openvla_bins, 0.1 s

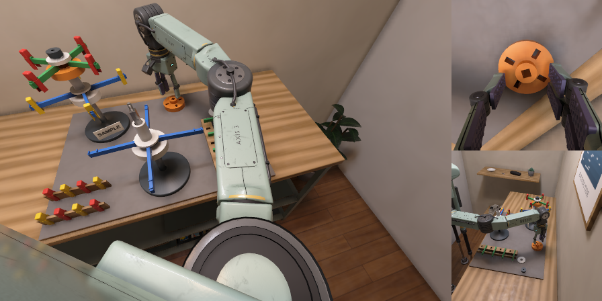R -220 -236 738, 0 59 80, -87 -39 29, 54. Base. Camera 539, 0 -59 -81

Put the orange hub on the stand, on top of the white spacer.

128 132 133 128 128 128 115 128 128 128
